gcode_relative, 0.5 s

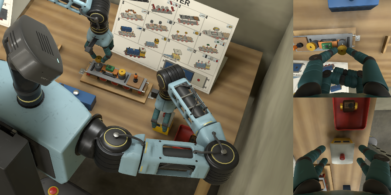R 382 -238 74, 0 0 -100, -99 -16 0, 78, tips 18 -47 131, 19 47 131, -19 47 131, -19 -47 131. L 454 64 116, 1 -1 -100, -12 99 -1, 18, tips 19 17 131, 19 -17 133, -19 19 81, -19 -12 104. Base. Camera -388 -540 1459, 48 24 -84, 52 -85 6

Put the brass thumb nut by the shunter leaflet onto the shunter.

T1 G91 G1 X-0.5 Y0.7 Z-22.9 A0.0 B0.0 C0.0 S78.7
T2 G91 G1 X-2.6 Y1.8 Z-9.2 A-0.5 B0.6 C5.4 S3.4
